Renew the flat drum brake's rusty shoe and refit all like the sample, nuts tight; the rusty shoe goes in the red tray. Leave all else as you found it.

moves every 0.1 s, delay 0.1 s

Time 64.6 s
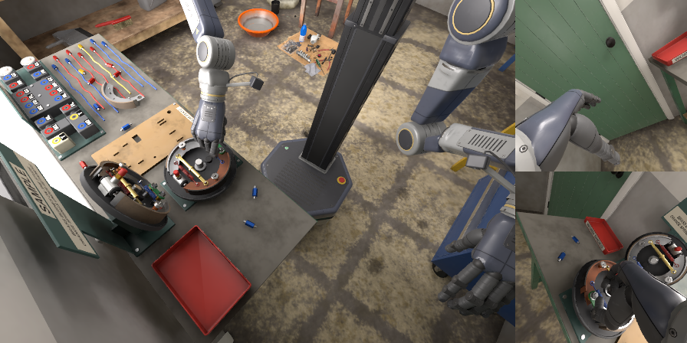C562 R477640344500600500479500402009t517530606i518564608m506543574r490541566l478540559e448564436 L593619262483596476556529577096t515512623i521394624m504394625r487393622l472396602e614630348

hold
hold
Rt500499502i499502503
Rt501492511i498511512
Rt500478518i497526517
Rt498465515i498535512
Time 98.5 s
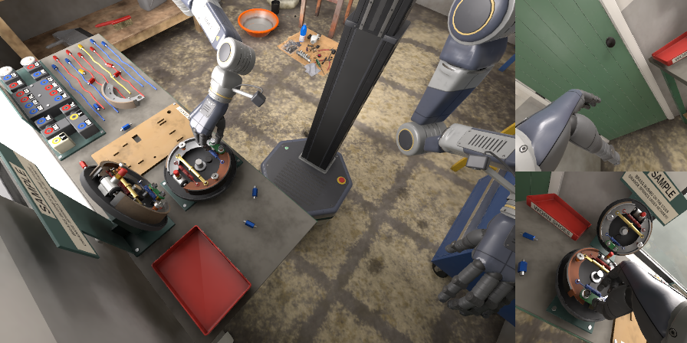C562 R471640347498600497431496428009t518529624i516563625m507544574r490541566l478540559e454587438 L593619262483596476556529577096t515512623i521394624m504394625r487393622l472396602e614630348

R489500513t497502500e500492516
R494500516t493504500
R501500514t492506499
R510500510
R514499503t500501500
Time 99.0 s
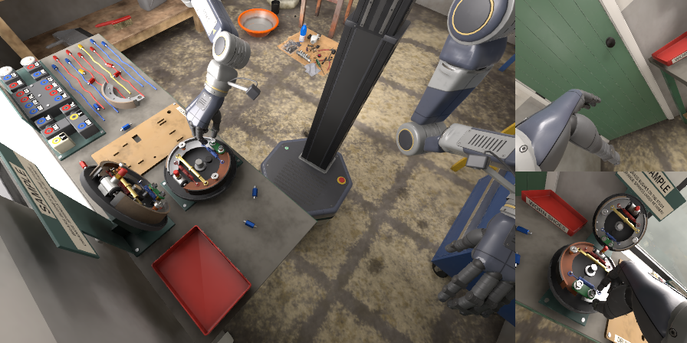C562 R470640353497600497431496428007t514531624i515563625m507544574r490541566l478540559e454585444 L593619262483596476556529577096t515512623i521394624m504394625r487393622l472396602e614630348

R515499494
R511499488t502499500
R506500486t501499500
R497500488i501495499
R490499493i500499500
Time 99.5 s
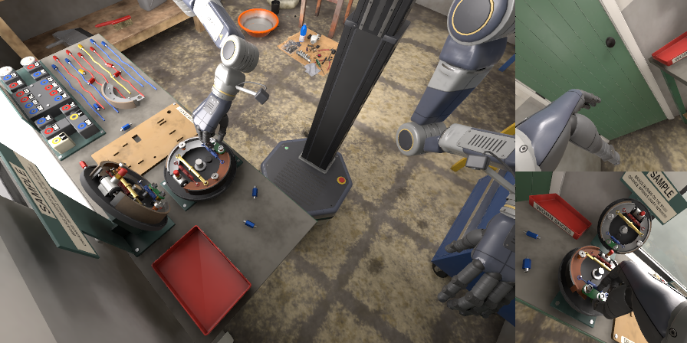C562 R474640348497600497431496428008t515531624i515563626m507544574r490541566l478540559e454588438 L593619261483596476556529577096t515512623i521394624m504394625r487393622l472396602e614630348

R486499500e498492505
R487499507
R489500513
R494500516t494505499
R498500513t493507499
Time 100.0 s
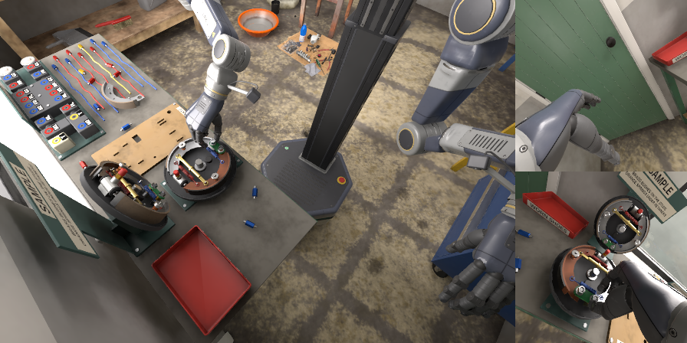C562 R469640350497600497431496428012t518526625i515563626m507544574r490541566l478540559e454586441 L593619261483596476556530578096t515512623i521394624m504394625r487393622l472396602e614630348

R501500507t497505499
Rt500501500
Rt501499500
hold
Rt501499500
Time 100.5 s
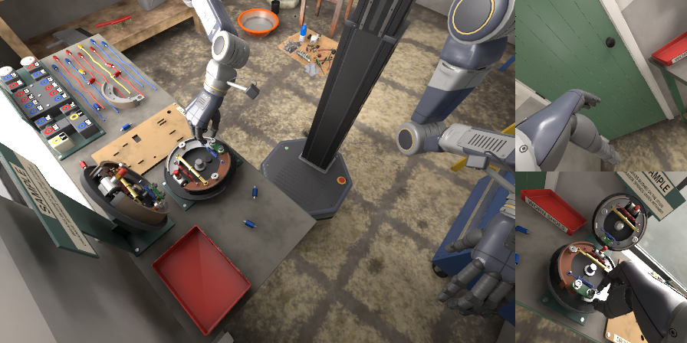C562 R469640352497600497431496428007t514532624i515563626m507544574r490541566l478540559e455585445 L593619262483596476556529577096t515512623i521394624m504394625r487393622l472396602e614630348

R500498501t501498500i500502500
R500494501
R501489501
R501489501
R500492500
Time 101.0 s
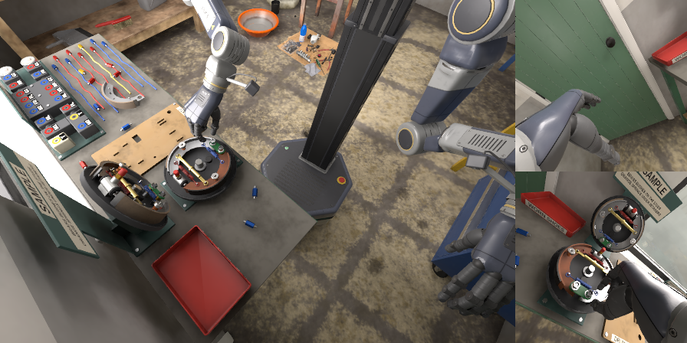C562 R469637352497600497431496428010t515530624i516564626m507544574r490541566l478540559e455584445 L593619262483596476556529577096t515512623i521394624m504394625r487393622l472396602e614630348

R500495500
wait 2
R501500501
hold
Rt500495501i499506501
Rt499483502i498519502
Rt499469501i499533500
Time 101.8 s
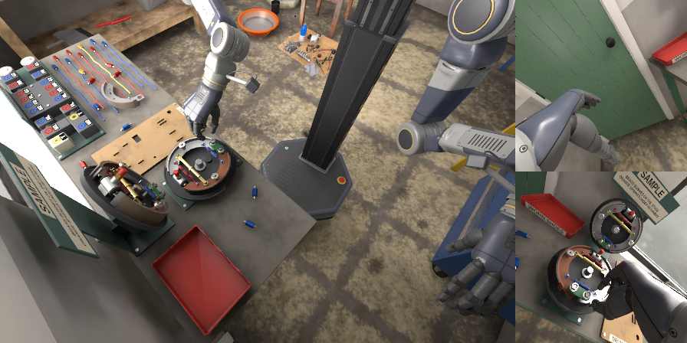C562 R469636352497600497431496428011t515529625i515565626m507544574r490541566l478540559e454583444 L593619262483596476556529577096t515512623i521394624m504394625r487393622l472396602e614630348

Rt500465498i500534497
Rt501474497
Rt501486497i501510497
hold
hold
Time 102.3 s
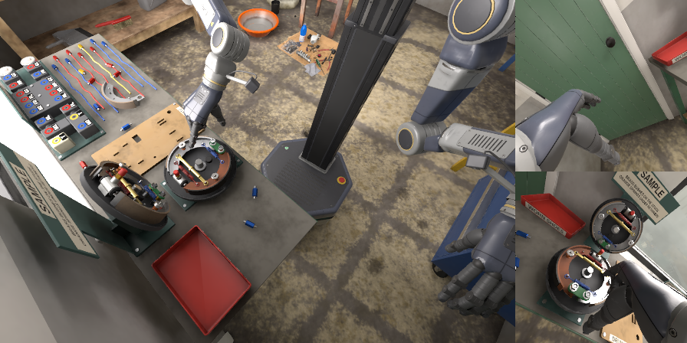C562 R469636352497600497431496428070t515489624i515604624m506544574r490541566l478540559e454583444 L593619262483596476556529577096t515512623i521394624m504394625r487393622l472396602e614630348

R501497501500504500500t500505501i500496501
R501496501500508500500t500511501i500489500e498503490
R502495499500510500500t500513501i500489500e497504486
R502496499500510500500t500512498
R503497499500510500500t500511493i500491488
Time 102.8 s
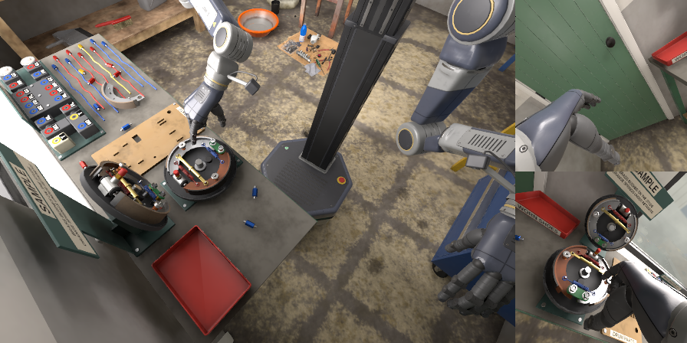C562 R469634352497600498424496435055t515498624i515592626m506544574r490541566l478540559e454585441 L593619262483596476556529577096t515512623i521394624m504394625r487393622l472396602e614630348

R504498499500510500500t500512485i501488482
R504500498500510499500t500510485i501490484
R504501498500510499500t501511489i501491492
R503502499500510500500t501512495i501490499
R502503499500510500500i501489500
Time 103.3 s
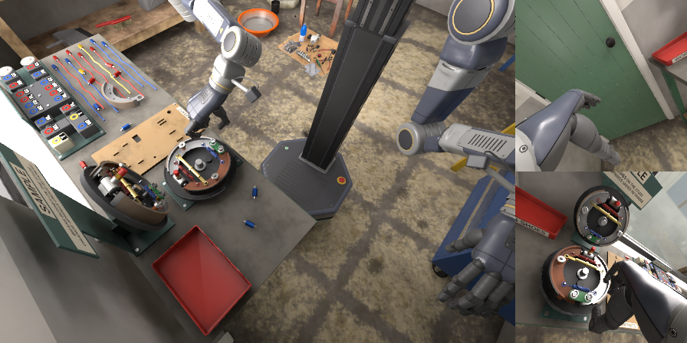C562 R471634351498600498413497451029t516516609i516576608m506544574r490541566l478540559e455590433 L593619262483596476556529577096t515512623i521394624m504394625r487393622l472396602e614630348

R502504500500509500500t501509499i501495500
R502504500501509500500t500501500i500499499e502505487
R501504500501510500500t500500499i501496498m500500499r500500499l501500499e502505487
R501504500500510500500t500499500i500498500m500500501r500499501l501499500e502506489
R500504501500510500500t500503500
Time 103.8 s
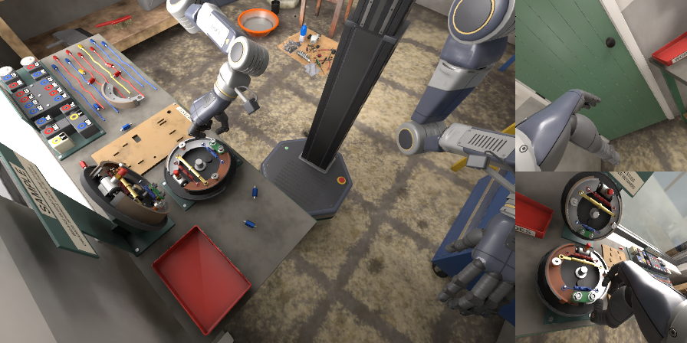C562 R471636351498600499405498467015t517526607i517567607m507544574r490541565l478540559e456594426 L593619262483596476556530577096t515512623i521394624m504394625r487393622l472396602e614630348

R500504501500510500500t500502500i500498500m500500501r500500501
R501504501500510499500t501507497i501493497m500500497r500500498l500501498
R501504501500510499500t500501499i500498499m500500499r500501500l500501500
R501504501500509500500t501500501i500502501l500500501
R500504501500509500500t500498502m500500502r500500501
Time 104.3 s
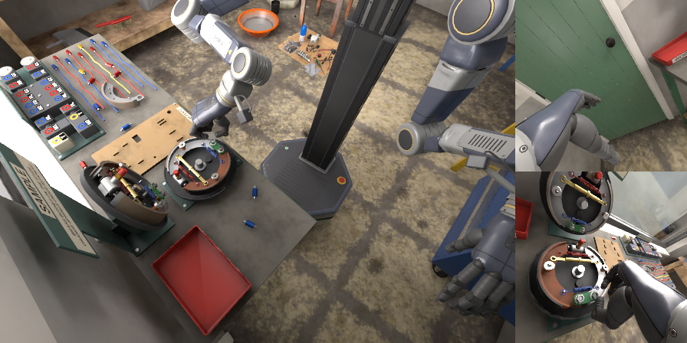C562 R471639351499600499401499486007t517531605i518561606m507543573r490540565l479539558e459598421 L593619262483596476556529577096t515512623i521394624m504394625r487393622l472396602e614630348

R500504500500510500500t500499501
R500504500500510500500
R501504501500510500500
R501504501500510500500e503502491
R500504501500510500500e496492489
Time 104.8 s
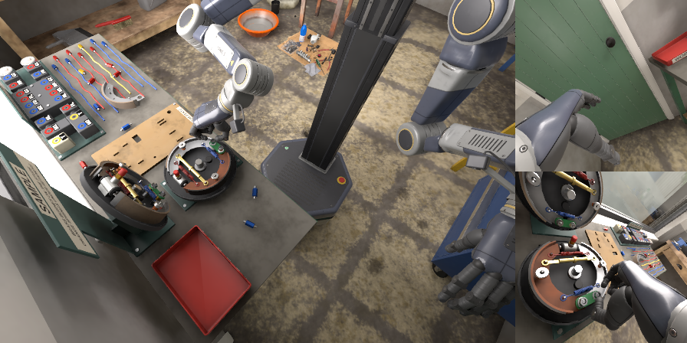C562 R471641351499600500400499505010t517529607i518565608m507543574r490540566l479539560e462602417 L593619262483596476556529577096t515512623i521394624m504394625r487393622l472396602e614630348

R499504501500510499500e491485488
R500504501500509499500e491483487
R500503501500509500500e493486488
R501501501500506500500
R501500501
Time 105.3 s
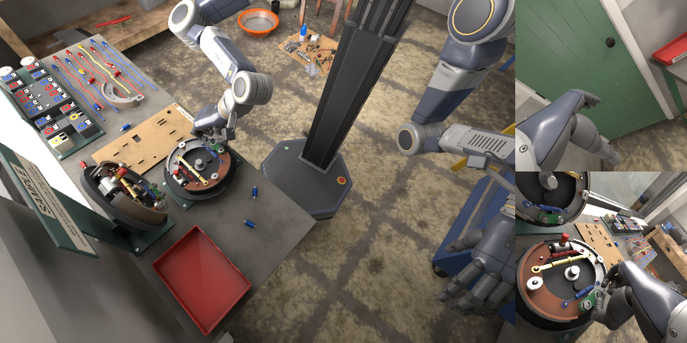C562 R471644351499600500403499523010t517529607i518565608m507543574r490540566l479539560e459596411 L593619262483596476556529577096t515512623i521394624m504394625r487393622l472396602e614630348

hold
hold
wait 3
Rt500505500i500495500e498496499
R500500501
Ri500495500e497494499
